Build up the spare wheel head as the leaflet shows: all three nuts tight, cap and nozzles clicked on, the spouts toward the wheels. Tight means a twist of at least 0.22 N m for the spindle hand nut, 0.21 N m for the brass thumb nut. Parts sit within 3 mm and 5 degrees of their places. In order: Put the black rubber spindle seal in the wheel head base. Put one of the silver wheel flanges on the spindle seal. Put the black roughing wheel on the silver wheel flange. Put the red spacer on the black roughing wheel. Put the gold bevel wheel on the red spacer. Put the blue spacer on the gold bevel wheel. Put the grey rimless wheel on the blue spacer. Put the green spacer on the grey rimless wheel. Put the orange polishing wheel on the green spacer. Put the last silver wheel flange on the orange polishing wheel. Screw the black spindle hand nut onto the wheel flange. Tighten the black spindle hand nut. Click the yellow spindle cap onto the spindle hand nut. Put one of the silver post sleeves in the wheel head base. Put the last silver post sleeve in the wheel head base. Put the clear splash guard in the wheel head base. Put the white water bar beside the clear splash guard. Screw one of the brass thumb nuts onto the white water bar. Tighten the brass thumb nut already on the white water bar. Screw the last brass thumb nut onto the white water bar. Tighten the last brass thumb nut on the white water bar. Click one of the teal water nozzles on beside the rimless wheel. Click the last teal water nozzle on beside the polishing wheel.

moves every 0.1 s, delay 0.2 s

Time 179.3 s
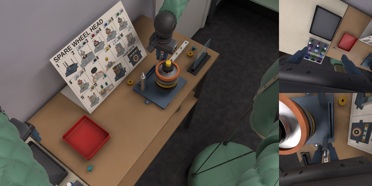C558 R519738446500600500412500547021e589635542 L414682313500600500547500588110e506592230

R501498500
hold
hold
hold
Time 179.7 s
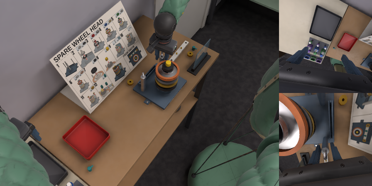C558 R519738446500600500412500547032e588635542 L415681313500600500547500588110e506592230

hold
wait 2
R502492501
R502483501
R501470500
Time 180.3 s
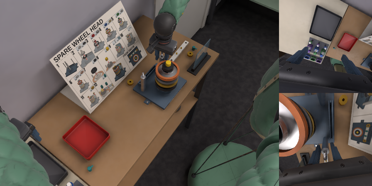C558 R519738446500600500412500547032e588636541 L414682313500600500547500588110e506592230

R501460500e504480501
R502454500e505476500
R503457500e505479500
R506465501501500499500e504483499
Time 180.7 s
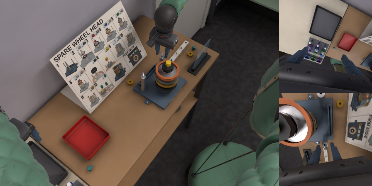C558 R519727447500600500412500547032e591629542 L414682313500600500547500588110e506592229

R511476502502501499503
R519490503504502498500
R527499505506503496495
R538505506508504495500
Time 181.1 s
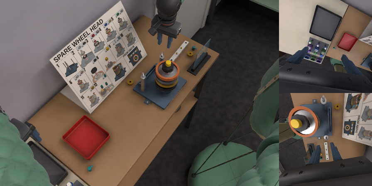C558 R522712447501600501412500547032e595621543 L415682313500600500547500588110e506593230

R546507507509505494488e501495500
R552507507510506493500e499494498
R557508508512506492497
R553510507511505493500
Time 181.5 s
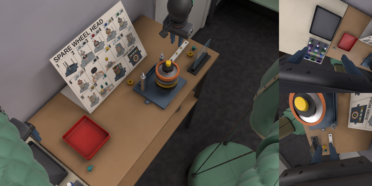C558 R536714449508599512415500552023e597618543 L414682313500600500547500588110e506592230

R547512506509505493500
R533514505506504495500
R520515504504502497500e491506497
R510512501502501498500e489505495
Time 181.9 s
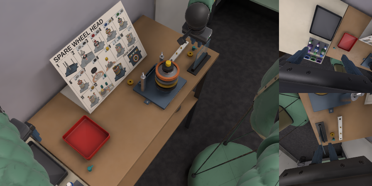C558 R559718452519595526420500559020e597618544 L415681313500600500547500588110e506592230

R504508500e493506498
hold
hold
hold
